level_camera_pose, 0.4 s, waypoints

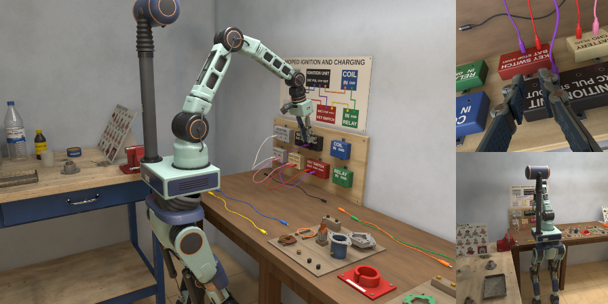R 365 341 1594, 28 95 16, -51 1 86, 21. Base. Camera 599, 0 25 97, 100 0 0
R591585648528595516449501586021 B500500500

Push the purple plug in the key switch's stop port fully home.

R593612644530594517449500586021
